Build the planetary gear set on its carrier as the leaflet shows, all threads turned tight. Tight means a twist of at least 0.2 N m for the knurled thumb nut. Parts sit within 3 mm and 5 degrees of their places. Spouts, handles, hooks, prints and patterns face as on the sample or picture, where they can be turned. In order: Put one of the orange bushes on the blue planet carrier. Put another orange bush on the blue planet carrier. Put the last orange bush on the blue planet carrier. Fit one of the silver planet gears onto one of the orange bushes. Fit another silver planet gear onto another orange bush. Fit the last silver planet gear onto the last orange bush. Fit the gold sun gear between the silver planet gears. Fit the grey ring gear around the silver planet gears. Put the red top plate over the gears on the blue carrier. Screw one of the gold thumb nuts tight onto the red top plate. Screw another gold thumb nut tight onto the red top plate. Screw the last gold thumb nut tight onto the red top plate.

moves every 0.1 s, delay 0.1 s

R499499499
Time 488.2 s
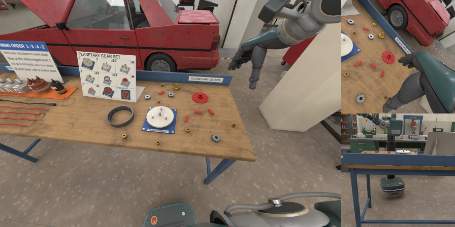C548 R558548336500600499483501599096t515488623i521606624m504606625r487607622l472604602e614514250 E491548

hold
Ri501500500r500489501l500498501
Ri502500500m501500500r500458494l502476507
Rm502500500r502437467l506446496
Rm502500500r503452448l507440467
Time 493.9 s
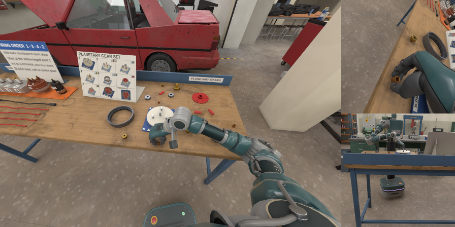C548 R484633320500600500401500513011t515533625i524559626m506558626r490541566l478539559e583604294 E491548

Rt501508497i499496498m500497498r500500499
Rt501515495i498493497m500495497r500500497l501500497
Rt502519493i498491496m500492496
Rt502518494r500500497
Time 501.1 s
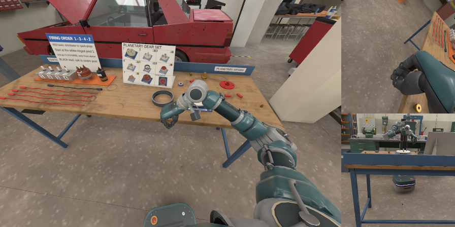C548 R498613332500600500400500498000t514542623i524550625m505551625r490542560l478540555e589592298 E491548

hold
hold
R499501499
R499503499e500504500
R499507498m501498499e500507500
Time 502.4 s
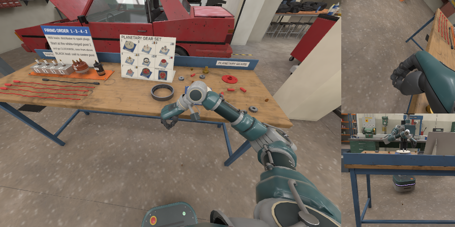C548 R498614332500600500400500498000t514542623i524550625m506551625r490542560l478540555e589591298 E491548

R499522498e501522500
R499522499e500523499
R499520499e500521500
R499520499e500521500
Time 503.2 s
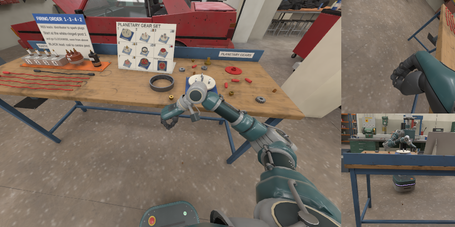C548 R498614332500600500400500498000t514542623i524550625m505551625r490542560l478540555e589591298 E491548

R500518499e500520500
R499520499e501521500
R499522499e501522500
R499522499e500522500
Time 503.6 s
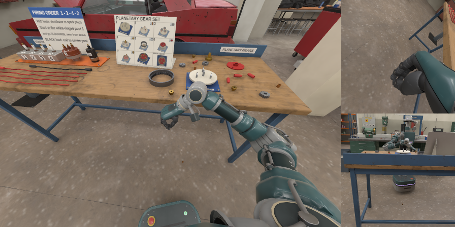C548 R498614332500600500400500498000t514542623i524550625m505551625r490542560l478540555e589591298 E491548

R500522499e500522499
R500521499e500521499
R499519499e500520500
R499519499e500520500
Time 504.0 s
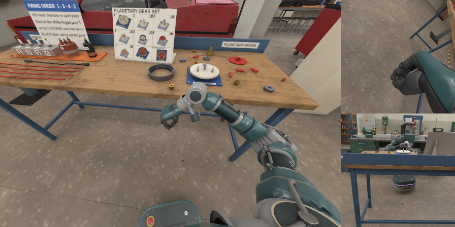C548 R498615332500600500400500498000t514542623i524550625m505551625r490542560l478540555e589593298 E491548

R499520499e500521500
R500520499e501521500
R500521499e501522500
R499522499e500523500
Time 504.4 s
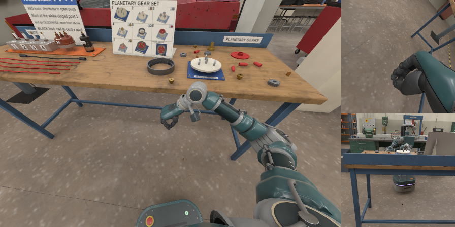C548 R498614332500600500400500498000t514542623i524550625m505551625r490542560l478540555e589591298 E491548

R499523499e500523499
R499521499e500521500
R500522499e501522499
R500522499e500522499
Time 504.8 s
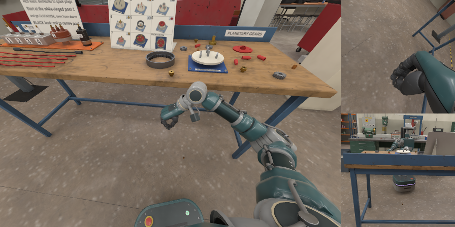C548 R498614332500600500400500498000t514542623i524550625m505551625r490542560l478540555e589592298 E491548

R499520500e500521500
R499519500e500520500
R499519499e500520500
R500519499e501520500
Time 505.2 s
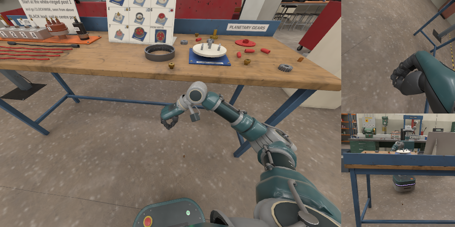C548 R498614332500600500400500498000t514542623i524550625m505551625r490542560l478540555e589592298 E491548

R500520499e501521500
R499522499e500523499
R499521499e500521499
R499519499e500520500
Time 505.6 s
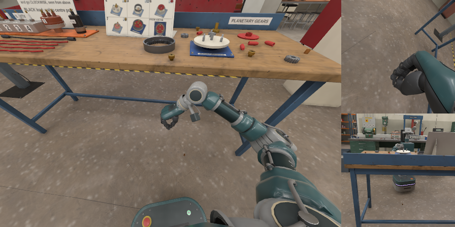C548 R498614332500600500400500498000t514542623i524550625m505551625r490542560l478540555e589592298 E491548

R500519499e501520500
R500518499e500520501
R500515500e500519502
R499511500e500515501
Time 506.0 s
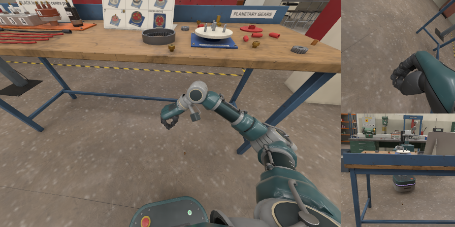C548 R498613332500600500400500498000t514542623i524550625m505551625r490542560l478540555e589591298 E491548

R499508499e500509500
R499504499e500505499
hold
R500501500
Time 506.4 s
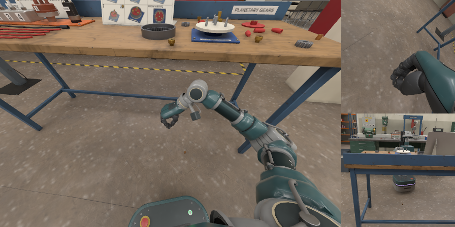C548 R498612332500600500400500498000t514542623i524550625m505551625r490542560l478540555e589592299 E491548

hold
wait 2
R499502499
R499505499e501505500
R499510499e500511500
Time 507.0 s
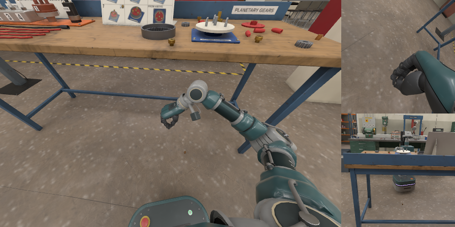C548 R498613332500600500400500498000t514542623i524550625m505551625r490542560l478540555e589592298 E491548

R500515499e500516500
R500519499e500520499
R500524500e501522499
R499527500e501524498
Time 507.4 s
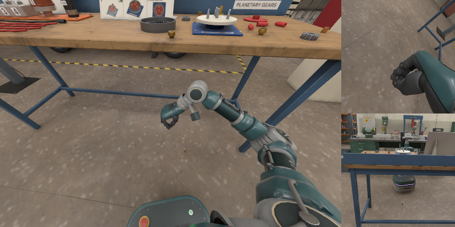C548 R498613332500600500400500498000t514542623i524550625m505551625r490542560l478540555e589591298 E491548

R499524499e501523499
R499522499e500523499
R500520499e500521500
R500522499e501522499
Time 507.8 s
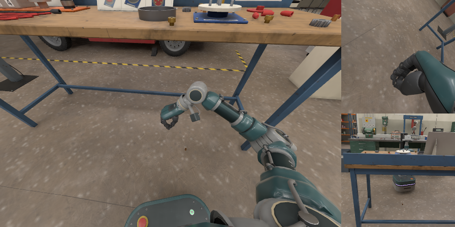C548 R498614332500600500400500498000t514542623i524550625m505551625r490542560l478540555e589593298 E491548

R500522499e501522499
R500521500e500521500
R499521500e500521500
R499520499e500521500
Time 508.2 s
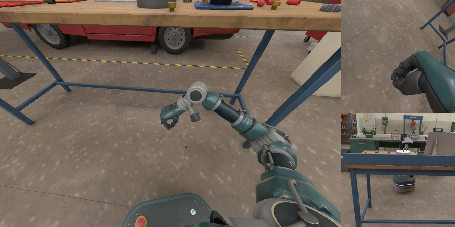C548 R498614332500600500400500498000t514542623i524550625m505551625r490542560l478540555e589593298 E491548

R500521499e500522499
R500520500e500521500
R500521500e500521500
R499520499e500521500
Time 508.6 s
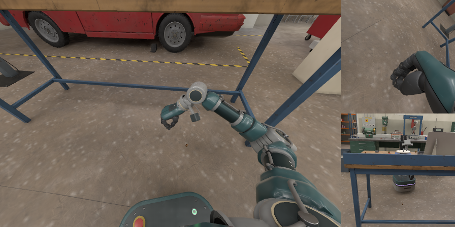C548 R498614332500600500400500498000t514542623i524550625m505551625r490542560l478540555e589591298 E491548

R499519499e500521500
R500520500e500521500
R500521500e500521500
R500521499e501521500
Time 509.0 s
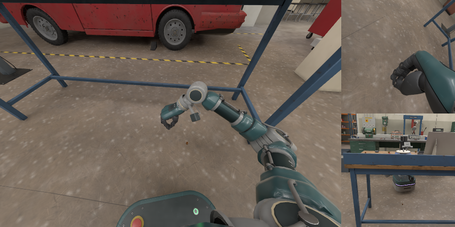C548 R498614332500600500400500498000t514542623i524550625m505551625r490542560l478540555e589591298 E491548

R499521499e500522500
R500521500e500522499
R500520500e500521499
R500518499e500519500
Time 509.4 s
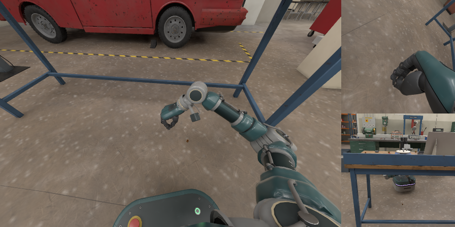C548 R498614332500600500400500498000t514542623i524550625m505551625r490542560l478540555e589593298 E491548

R499515499e500518501
R500510500e500514502
R500504500
hold
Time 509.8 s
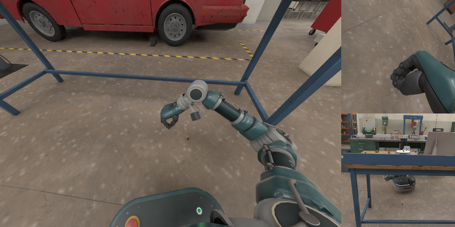C548 R498612332500600500400500498000t514542623i524550625m505551625r490542560l478540555e589591299 E491548

hold
hold
hold
R504508503500502500500
R509517507500505500500t499500500i500501500m500501500r500499501
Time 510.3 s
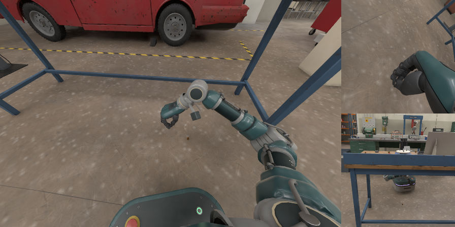C548 R498612332500600500400500498000t514542623i524550625m505551625r490542560l478540555e589592299 E491548

R515527511500509500500t499491501i501509501m501509500r500499503l500500502
R520534515500511500500t499484501i500516501m501514500r500499505
R524539518501512500500t500484500i500516500m501515500
R525540519501511500500l500500502
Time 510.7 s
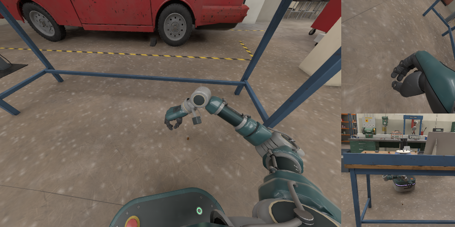C548 R504623337500600499400500509009t513534624i524559626m506559625r490540564l478540556e594594293 E491548

R527540519500510499500t501496500r500500501
R527539520500509499500
R528539520501507500500l501499501
R528539520501504500500t501500500
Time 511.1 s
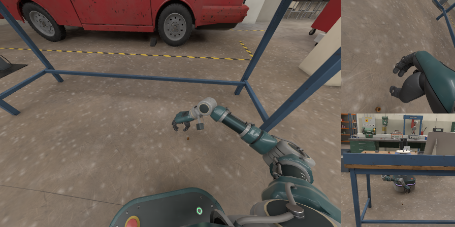C548 R514638344500600499403500523029t514525624i524569625m507568625r490540566l478540558e598597286 E491548

R528539520501499500500
R526539520500496500500l500499501
R523538518500496500500
R518536514501496500500
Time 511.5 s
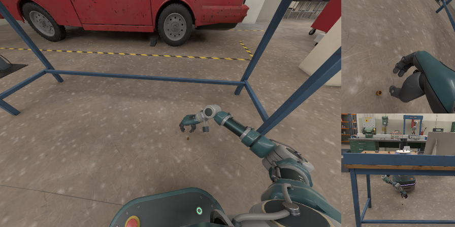C548 R526655353500600500403500525029t515525624i524569625m507568625r490540566l479539559e597600284 E491548

R511529508
R504521503
R500511501
R500503500500500499500
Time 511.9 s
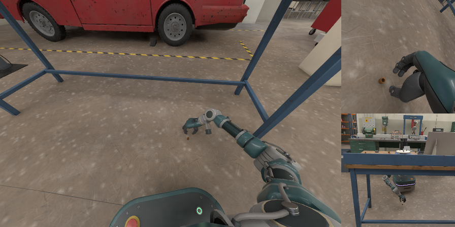C548 R532670358499600500402499521029t515525624i524569625m507568625r490540566l478539560e592604285 E491548

hold
hold
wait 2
R500499501
R501499501
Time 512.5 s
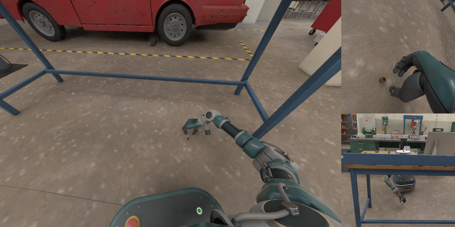C548 R532671358500600500402500521029t515525624i524569625m507568625r490540566l478539560e592605285 E491548

hold
hold
hold
R498507496
R497514492
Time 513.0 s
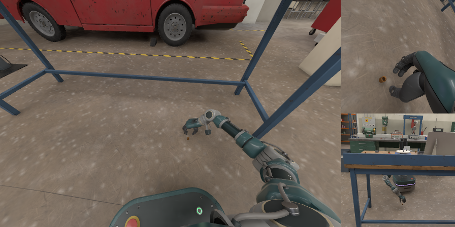C548 R532671358500600500402500521029t515525624i524569625m507568625r490540566l478539560e592605285 E491548

R496519490
R497520492t500502500i500497500m500498500
R498519495t500504500i500495500m500495500
R500516499t500504500i500495500
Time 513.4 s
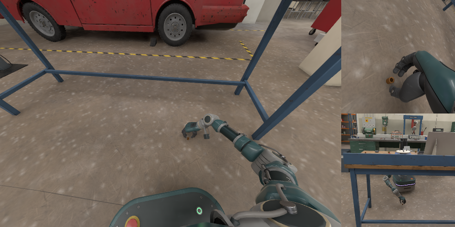C548 R531678355500600500402500521028t515525624i524568625m507568625r490540566l478539560e591608283 E491548

R500509500t500504500i500495500m500495500
Rt500504500i500495500m500495500
Ri500495500m500495500
Rt500503500i500495500m500495500
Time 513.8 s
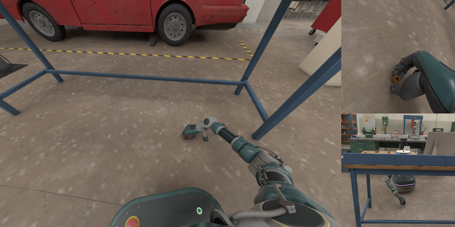C548 R531683355500600500402500521016t515530624i524561625m507561625r490540566l478539560e589609283 E491548

Rt500504500i500495500m500495500
Rt500499500i499494500m500495500
Rt500504499i499498499m499499499
Rt501511497i499496498m499497498r500500498l501501498
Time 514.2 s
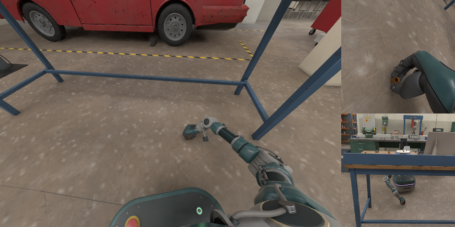C548 R531683355500600500402500521010t515531625i524556626m507556626r490540566l478539560e589609283 E491548

Rt502519494i499495497m499495497r500500497
Ri498493497m500493496r500500497l501500497
R500498500i498491497m500492496r500500497l501500497
R500490500r500500497
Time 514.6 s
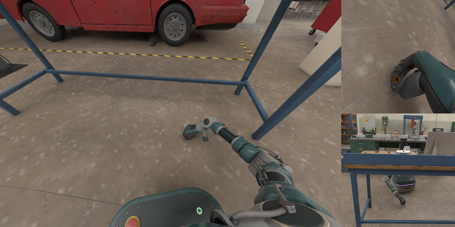C548 R531683355500600500402500521007t515534624i524557625m506556625r490540563l479539557e589609283 E491548

R499480499r500500497l500500498
R498468496r500500497l500500498
R497460492e519483498
R495455487r500501497l500501498
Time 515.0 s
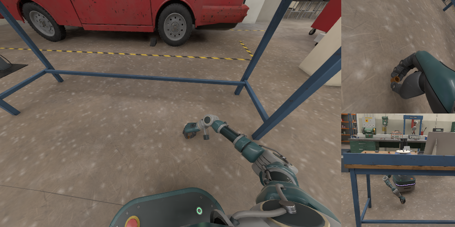C548 R531675354500600500402500521007t515534624i525556626m506556625r490540560l479539554e592607282 E491548

R492454482
R491453480
R491453480i497490496r499501499l500501499
R492453480
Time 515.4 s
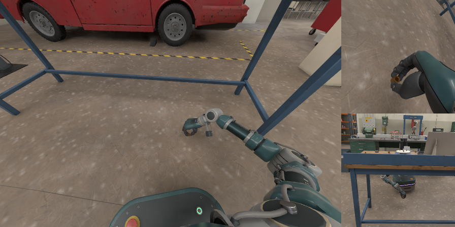C548 R528658348500600500402500521007t515534624i525556626m506556625r490541557l479540552e601598280 E491548

R491453480
R491454479t501516495r500502499l500501499
R491454480
R491454480
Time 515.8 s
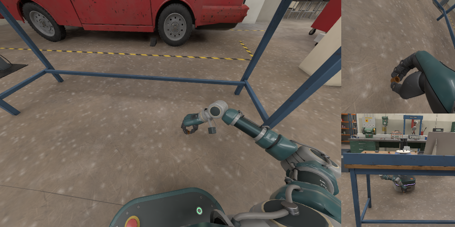C548 R524636339500600501402500521007t515534624i524556626m506556625r490542556l478542551e607591279 E491548

R491454480
R492456480
R493460482
R494470486
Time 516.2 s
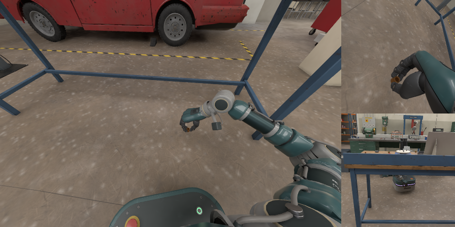C548 R521616330500600500402500521007t515534624i524556625m506556625r490543556l478542551e609584280 E491548

R496480491
R498490496
hold
hold
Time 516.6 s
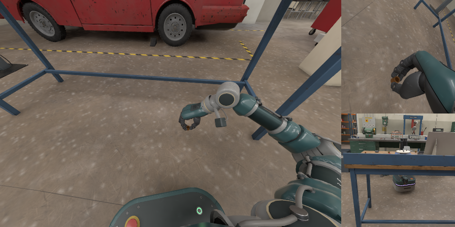C548 R520607326500600500402500521007t515534624i524556625m506556625r490543556l478542551e610582282 E491548

hold
hold
hold
R499500499
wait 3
R500499500
R500496500e501494500
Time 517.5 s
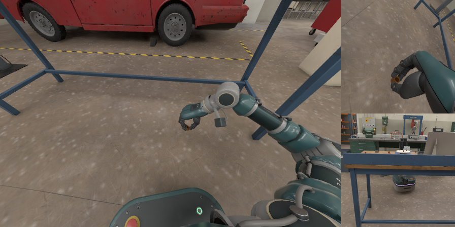C548 R519607326500600500402500521007t515534624i524556625m506556625r490543556l478542551e609582282 E491548

R500493500e501490500
R499490500e501488499
R499487499e500487499
R500483499e500484499
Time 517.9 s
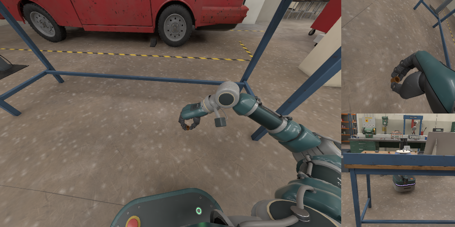C548 R519607326500600500402500521007t515534624i524556625m506556625r490543556l478542551e610582282 E491548

R500480500e500481499
R500478500e500478500
R499475500e500478501
R499473499e500478501
